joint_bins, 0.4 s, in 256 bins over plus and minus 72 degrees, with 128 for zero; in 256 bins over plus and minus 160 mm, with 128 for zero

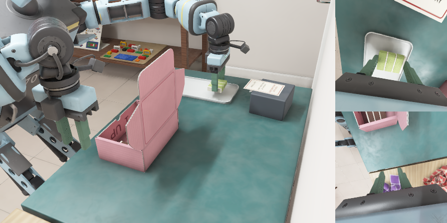R joints 139 50 -84 95 101 -106 -43, 534 -292 198, 0 1 -100, 100 1 0, 36. L joints 131 40 -100 71 96 -85 31, 640 314 50, 1 1 -100, 1 -100 -1, 68. Torso joints 279. Base. Camera 942 -665 583, -39 75 -54, 90 43 -5

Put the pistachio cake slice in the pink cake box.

128 128 128 128 128 128 128 83 133 137 132 151 128 123 115 159 128 128 128 128
